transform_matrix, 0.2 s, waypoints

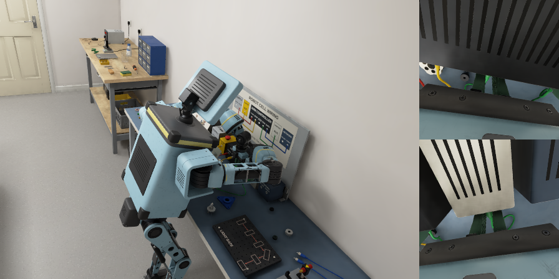R 494 -66 59, 0 0 -100, 2 -100 0, 13. L 489 74 60, 0 2 -100, 0 -100 -2, 13. Base. Camera -498 -1125 1156, 46 72 -52, 88 -47 12
right matrix: 1.000 0.017 -0.004 0.494 0.017 -1.000 0.000 -0.066 -0.004 0.000 -1.000 0.059; gripper: 0.013
left matrix: 1.000 -0.003 -0.002 0.489 -0.003 -1.000 0.022 0.074 -0.002 -0.022 -1.000 0.060; gripper: 0.013
base: 0.000 0.000 0.000

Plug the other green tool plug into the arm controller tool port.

right matrix: 1.000 0.013 0.007 0.505 0.013 -1.000 0.001 -0.067 0.007 -0.001 -1.000 0.058; gripper: 0.000
left matrix: 1.000 -0.003 0.011 0.501 -0.003 -1.000 0.019 0.074 0.011 -0.019 -1.000 0.059; gripper: 0.000
